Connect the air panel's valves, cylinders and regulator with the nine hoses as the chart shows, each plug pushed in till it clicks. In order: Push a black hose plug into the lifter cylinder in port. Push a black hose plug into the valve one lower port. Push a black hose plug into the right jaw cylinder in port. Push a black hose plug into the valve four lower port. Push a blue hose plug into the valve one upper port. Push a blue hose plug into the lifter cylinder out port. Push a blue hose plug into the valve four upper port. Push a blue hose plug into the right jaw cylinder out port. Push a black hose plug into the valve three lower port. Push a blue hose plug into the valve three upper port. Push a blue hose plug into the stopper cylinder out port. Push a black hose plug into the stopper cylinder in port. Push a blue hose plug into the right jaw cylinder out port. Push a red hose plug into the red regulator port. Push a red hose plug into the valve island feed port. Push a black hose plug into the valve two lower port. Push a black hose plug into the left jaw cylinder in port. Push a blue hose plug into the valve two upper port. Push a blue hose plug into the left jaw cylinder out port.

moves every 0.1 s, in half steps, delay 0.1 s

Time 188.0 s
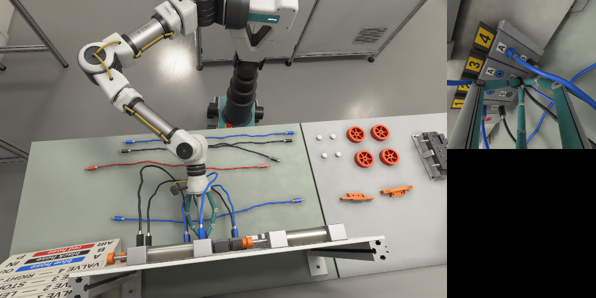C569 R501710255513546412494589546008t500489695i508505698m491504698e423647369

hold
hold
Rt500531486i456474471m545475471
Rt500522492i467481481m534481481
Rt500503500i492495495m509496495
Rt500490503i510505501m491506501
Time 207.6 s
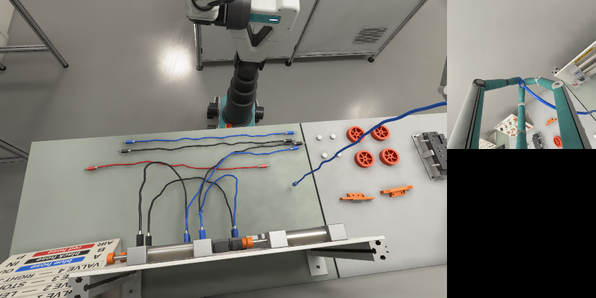C569 R600566282533550420481587546008t500487697i508506698m493504697e505576368

hold
Rt499521493
hold
hold
hold
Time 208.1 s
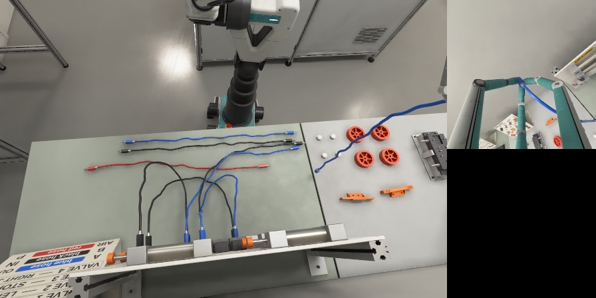C569 R600566282533550420481587546008t500486697i508506698m494504697e505576368

hold
hold
hold
hold
hold
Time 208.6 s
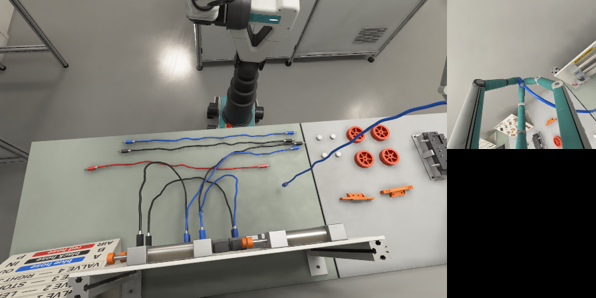C569 R600566282533550420481587546008t500486697i509505698m494504697e505576368

hold
Rt499521493i449480467m550480466
hold
hold
hold
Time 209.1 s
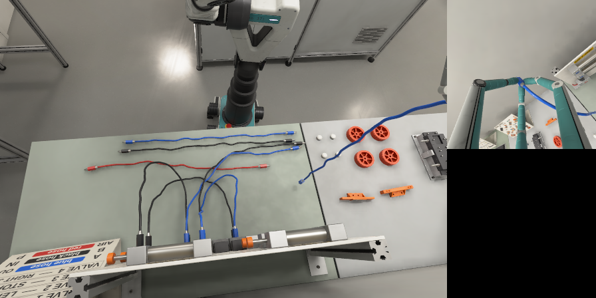C569 R600566282533550420481587546008t500486698i508506698m494504697e505576368

hold
hold
hold
hold
hold
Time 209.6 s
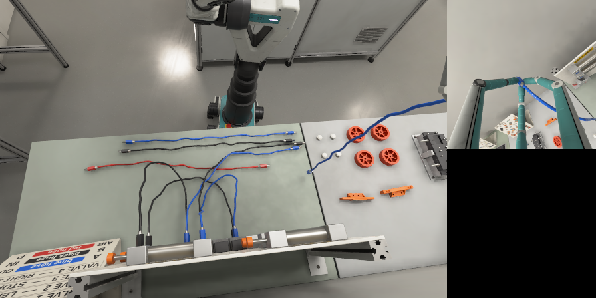C569 R600566282533550420481587546008t500486698i508506698m494504697e505576368

hold
hold
R483510506500504500500
R461524506502506500500
R428542509502512500500
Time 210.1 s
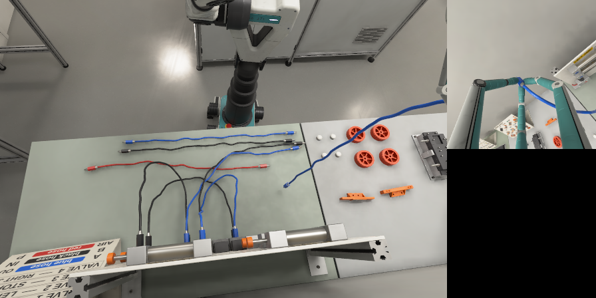C569 R598568283532550419482587546008t500486698i508506698m494504697e502576367

R401556512504516501500
R386568517506518501500
R382574521506518503500
R381578523508518503500
R385582523508518503500
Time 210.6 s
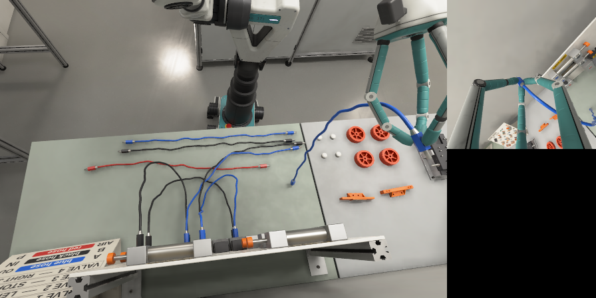C569 R575581285523552417487586550008t500486698i508506698m494504697e480579366

R389586526508518501500
R393588529508516501500e401526512
R394592531510516501500
R396592533510514503500
R400594536510514503500
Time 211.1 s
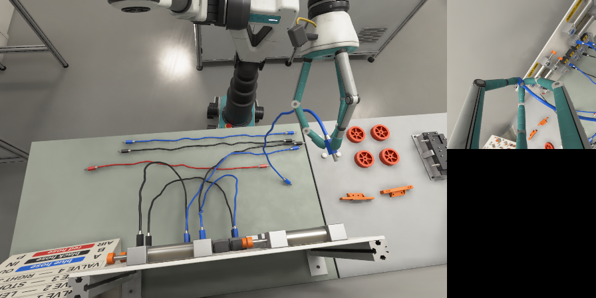C569 R552599290513556418492583555008t500486698i508506698m494504697e460584368

R400596536510514503500
R400596534510514501500
R400598532510514501500
R401598530510512501500e413550528
R401600528510510501500e414554532
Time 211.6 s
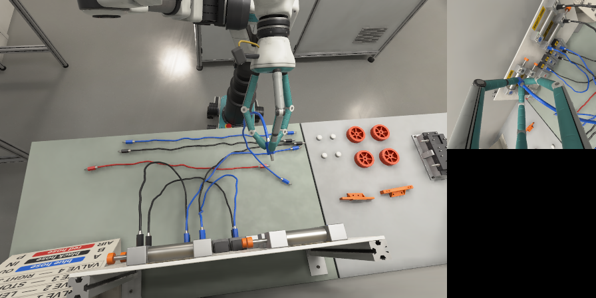C569 R531619297505560420497580560008t500486698i508506698m494504697e442593372

R399600523508508501500e412560537
R400602520508508501500
R401602514
R402604510506502501500t499521492i448481466
R401606501504498503500
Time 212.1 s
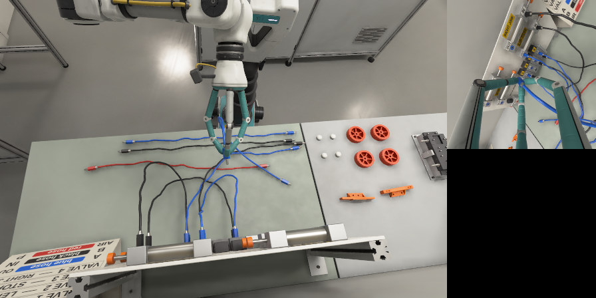C569 R510640300502563423499577563008t500486698i508506698m494504697e425606380

R402608494
R408612482498496502500t499521493e421588571
R417614472494496499500
R434614456488496500500
R451614438482496499500
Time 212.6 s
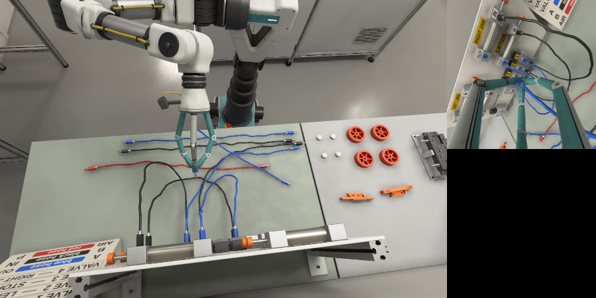C569 R492663295504562421498579562008t500486698i508506698m494504697e410623391

R472612419476498500500
R492608406472498500500
R509600398472500498500e519550452
R523596396476500498500e530546436
R543592401e547540418
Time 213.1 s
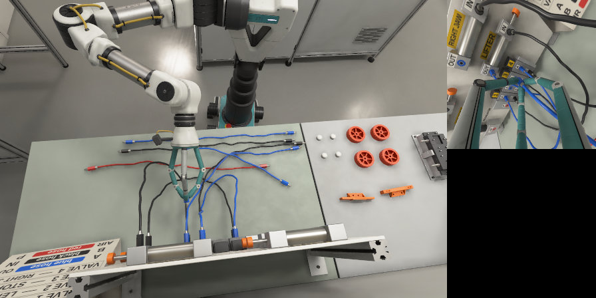C569 R489684276505548412498588548008t500486698i508506698m494504697e411634386

R560588412e558542410
R564572435e554538421
R560552460e548528438
R541528484498500500500t500535483i454473470m544475472e527518466
Re515508484
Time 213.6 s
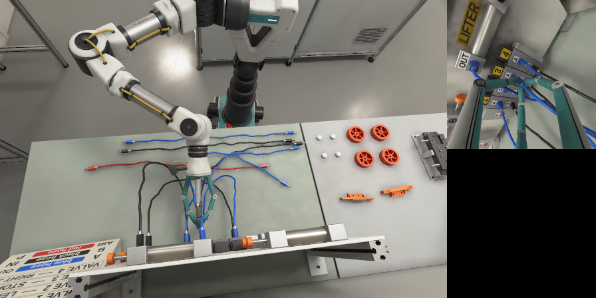C569 R500697263505545411498589545008t500487698i508505698m493503697e421641371

R508504499498500500500
hold
hold
hold
R504498501498502502500
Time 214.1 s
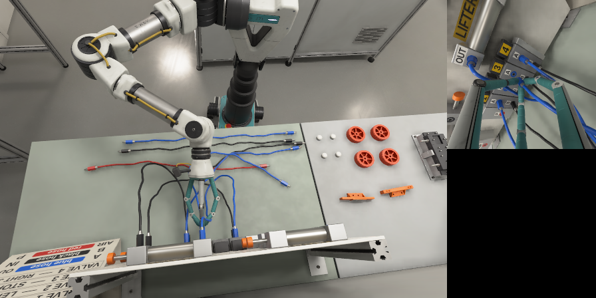C569 R500698263505544410498590544008t500487697i509505698m493504697e422641370

R504498501492504501500
R507500497488506500500
R507500493488506500500
R508498489488506500500
R508498489
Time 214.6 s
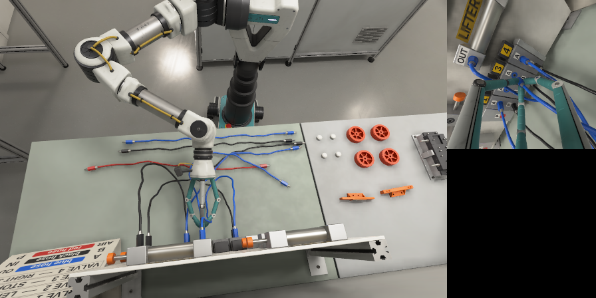C569 R501698262502539408499592539008t500487697i509505698m493504697e423644369

R506498487
R504498486498502500500
R504498486
R504498486
R504496486
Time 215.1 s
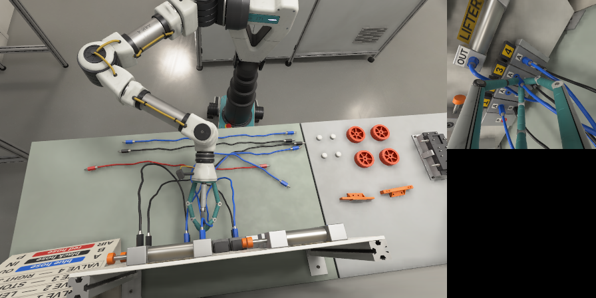C569 R501698258501537407500593537008t500488697i509505698m493504697e425645367

R504496486
R504496486
R504494484
R505494482e507494493
R505494479
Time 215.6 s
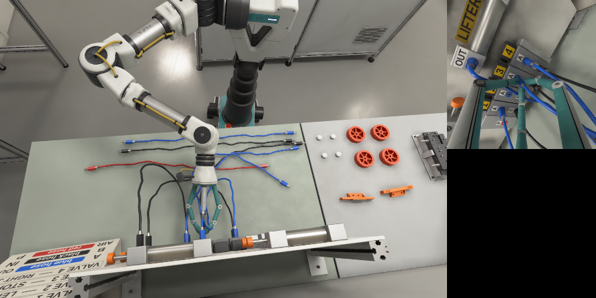C569 R501698256501537407500593537008t500488696i509506698m493504697e426645366

R507494481
R505492479
R506492475
R506492473
hold
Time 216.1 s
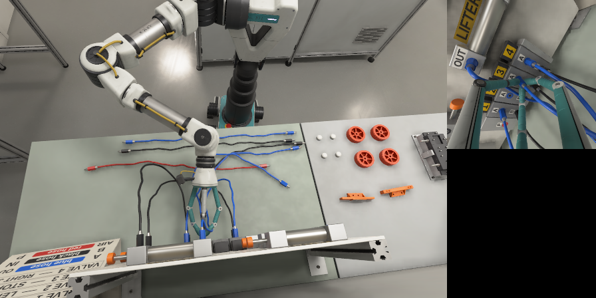C569 R502698255501537407500593537008t500490695i509508698m494506697e427644365

hold
R504494476
hold
hold
hold
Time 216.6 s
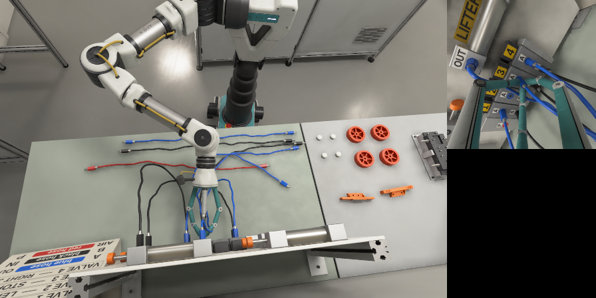C569 R502698255501537407500593537008t500491695i509508698m494507697e428644364

R503494478
R502494484
R501496492
R501496506
R499496518
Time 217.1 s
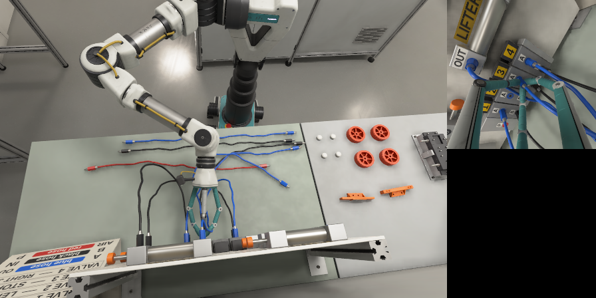C569 R502698255501537407500593537008t500491695i509507699m494507697e427645365

R497498532e483498518
R498498542
R498498542
R497496532
R499498518
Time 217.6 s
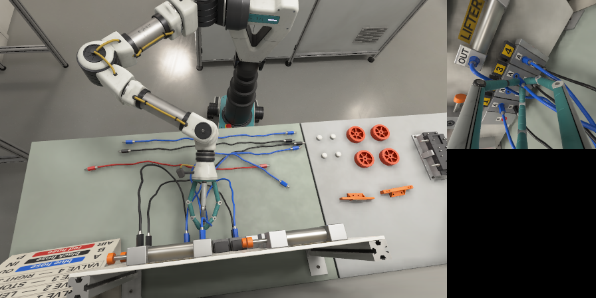C569 R501698261501537407500593537008t500490695i510506699m494506697e424644368

hold
hold
hold
hold
hold
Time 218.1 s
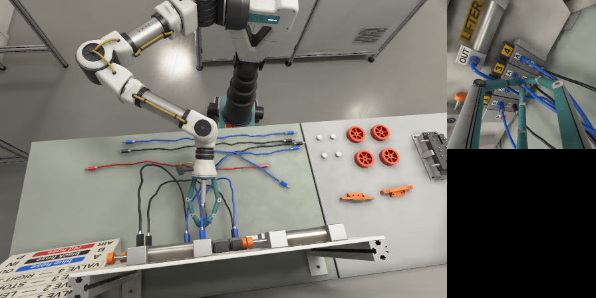C569 R501698262501537407500593537008t500490695i510506699m494506697e424645368

hold
hold
hold
hold
hold
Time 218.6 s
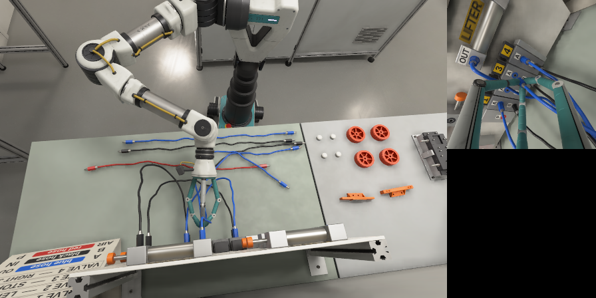C569 R501698262501537407500593537008t500490695i510506699m494506697e424645368

hold
hold
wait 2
R503496496506500501500
R503492492510500501500
R504490486512500502500
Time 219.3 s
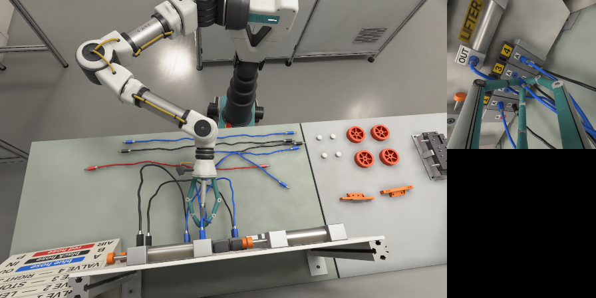C569 R501698262501539408500592539008t500490695i510506699m494506697e424644368

R504490486
R504494486
R504496486
R504496486
R504496486
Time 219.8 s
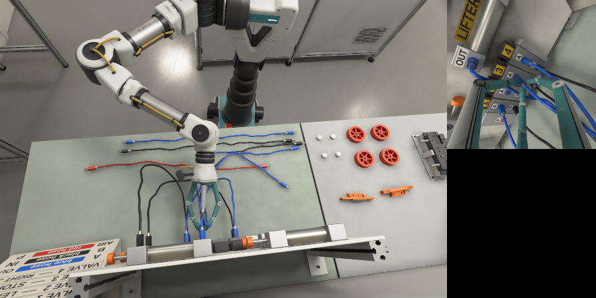C569 R501698259501542409499591542008t500490695i510506699m494506697e425642366

R504496486
R506496487
R506496487
R504494484
R505494482
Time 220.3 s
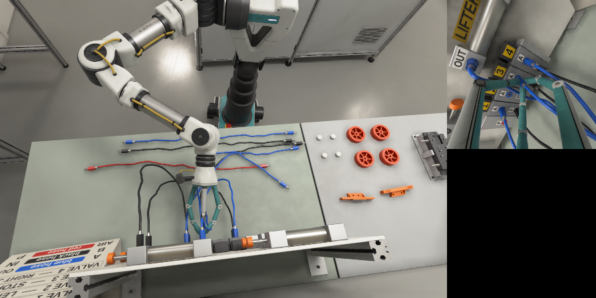C569 R501698256501542409499591542008t500490695i510506699m495507697e427643365

R505494479e507494493
R505494481
R506492477
R506492475
R506492473
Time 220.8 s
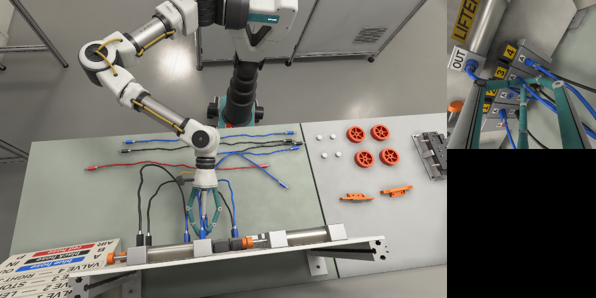C569 R502698255501542409499591542008t500492694i511507699m496509697e428642364

R506492475500500500500t500528487
hold
hold
hold
R503496490
R502498498
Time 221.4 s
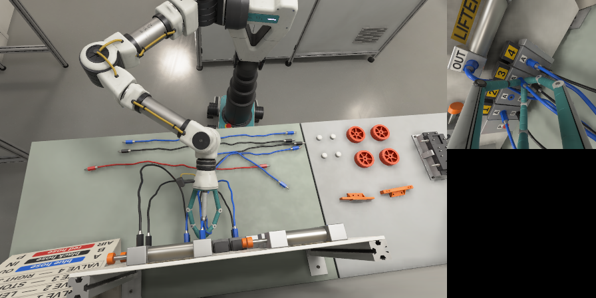C569 R502697254500542409500591542008t500492694i511506699m496509697e428642364

R501498506
R501498510
R501498510
hold
R501496508
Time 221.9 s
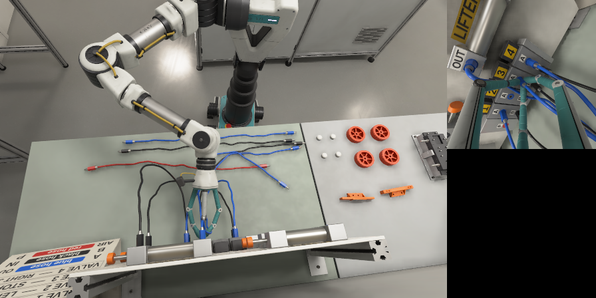C569 R502698254501541409500591541008t500490695i512505699m496507697e427643364

hold
hold
Rt500527489i455477473m537474476
Rt500512496i474488487m517485489
Rt500494502i499502498m493499500
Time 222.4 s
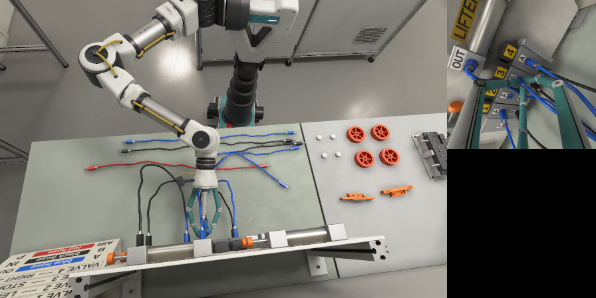C569 R502698255501541409500591541008t500489696i512504699m496507697e427643365

Rt500488503i508508500m484505502
Rt500487504i510509501m483506503
Rt500488503m485507502
Rt500492502i503501501m491504501
Rt500494501m494503501
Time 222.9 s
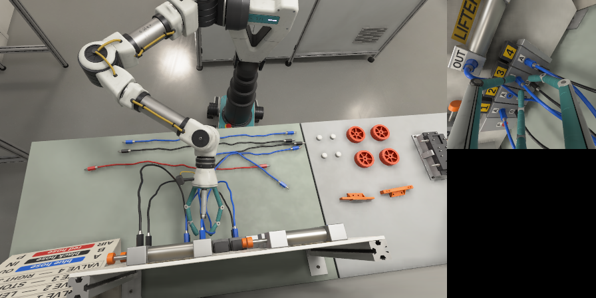C569 R502698255501542409499591542037t500476700i521512700m477512699e427643365

R501494508m497502501
R501490520m499502500
R496482538t500497500i499500500m500501500e481488519
R492472555m501501500e471482530
R483460562t500498500m502500500
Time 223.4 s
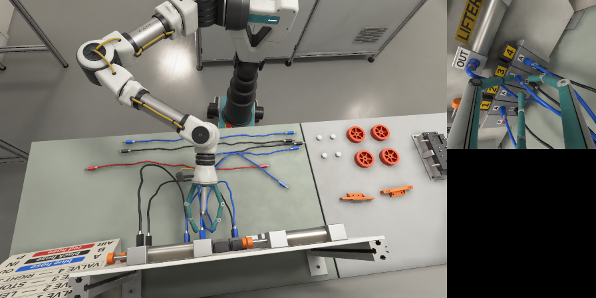C569 R501696260501542409499591542040t500473700i520512700m475514700e425641367

R472454563502498500500t500506498i494497498m505497498
R459462544500492500500t500514496i487492495m513492496
R442482522500484500500t500502500i502501500m501499500
R437500503500480500500m498501502
R443510491500482500500e456504566
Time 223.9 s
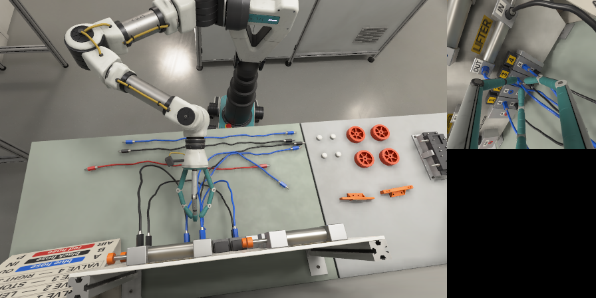C569 R492691267506542410497591542031t500478699i518510699m481511699e414639380

R463508490t500499500
R481504495500492498500
hold
R500500500500498500500
hold
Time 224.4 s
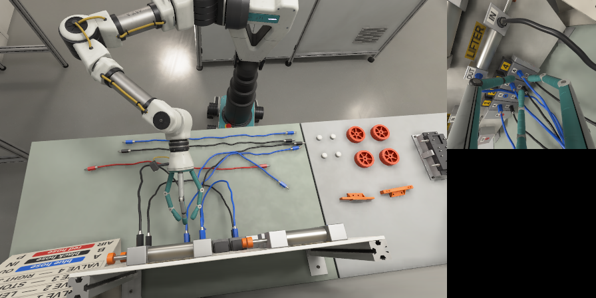C569 R488692266512542410495591542034t500477699i520512699m480511700e411639385

hold
R503502494
R504508486
R506518475
R507524465
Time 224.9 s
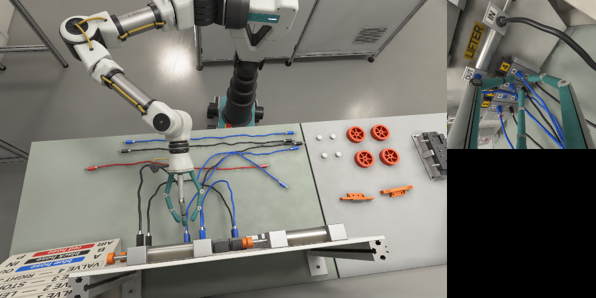C569 R488693264512542410494591542034t500477699i520512699m480511700e412640384

R506526456
R507520453e526506463
R508514457
R507508467
R505500481
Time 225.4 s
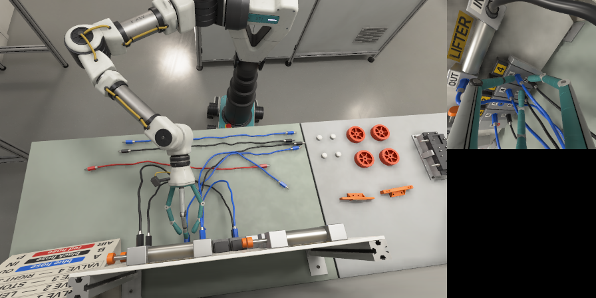C569 R489698255512542410494591542034t500477699i520512699m480512700e416641377

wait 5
Rm499500499
R502498500
hold
R502496500
hold
Rm500500501
hold
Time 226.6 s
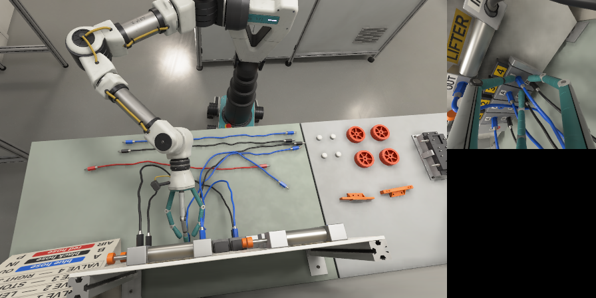C569 R489698254512542410494591542034t500477699i520512699m480512699e417641377

Rm500500501
hold
Rt500504500i497498500m504497500
Rt500505500i496498500m505497500
Rt500505500i496498500m505497500
Rt500505500i496498500m505497500
Rt500505500i496498500m505497500
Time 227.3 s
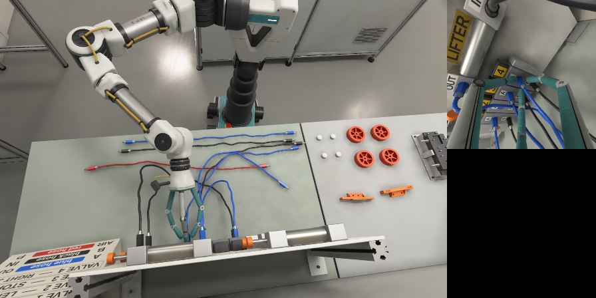C569 R489698254512542410494591542022t500483699i516509699m486509700e417641377

Rt500505500i496498500m505497500
Rt500499500i496498500m505497500
Rt500499500i496497500m505497500
Ri496497500m500499499
Rt500504499i496497499m506496498
Rt500519493i478488490m525486488
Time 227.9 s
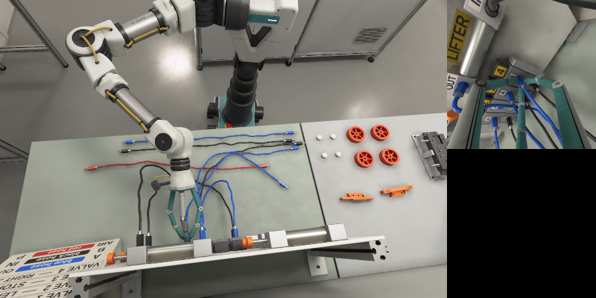C569 R489698254512542410495591542014t500484700i511506700m490506700e417641377

Rt500529488i466481481m538479479
Rt500527488i466481480m536479479
R502498502
Rt500525490i466481481
Rt500524490
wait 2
R502498502
R502496498i465482481
R503496492
R504496488
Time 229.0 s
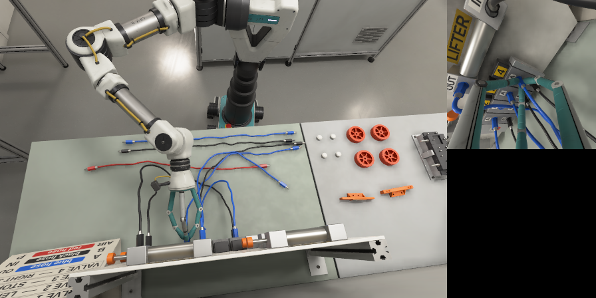C569 R489698253512542410495591542008t500489698i509505699m492505699e417641376

R504494486t500527489i461479477m540476475
R505494482t500530487i457476473m544473471
R505494481t500533484i453473468m548470466
hold
Rt500532485
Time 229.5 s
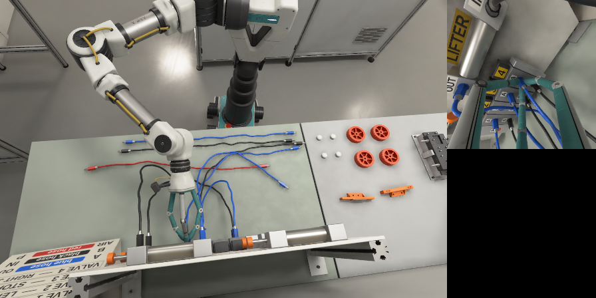C569 R489698252512543410495590542008t500491696i509507699m493507699e418641375

Rt500531486i454473469m547470467
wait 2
R505494481
R506492477
R506492475t500533484i455472470
hold
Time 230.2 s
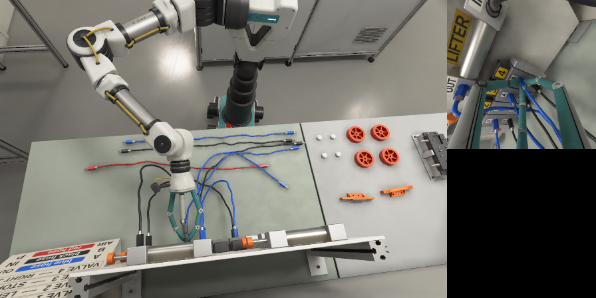C569 R489697252512543411495590543008t500492696i509508698m493508699e418641375

hold
hold
hold
R503500494
R501504508
R501504510
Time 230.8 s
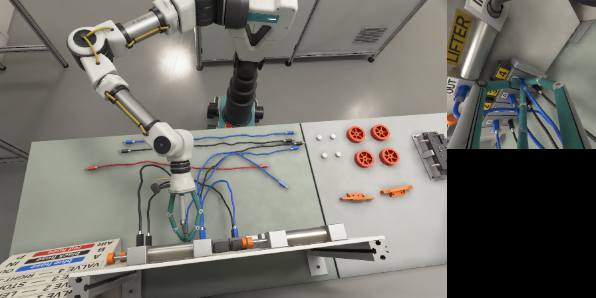C569 R489697252512543410495590543008t500493695i509508698m493508699e418641375

hold
Rm546471468
hold
hold
Rt500517493i475486488m525484487
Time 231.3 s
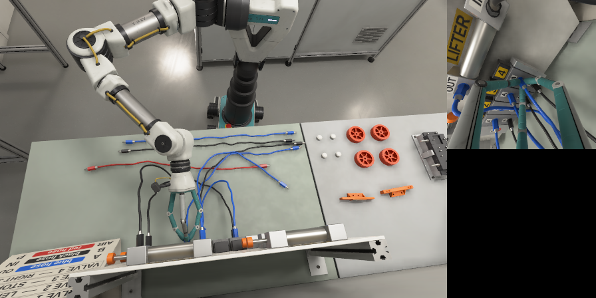C569 R489698252512542410495591542008t500491696i509506699m493507699e417642376

Rt500499500i500500501m500500501
Ri501500500m499500500
Rt500499500i501501500m499501500
Ri501501499m499501499
Rt500499499i502502499m499502499
Rt500491501i507504500m491505499
Rt500487503i508504501m490504500
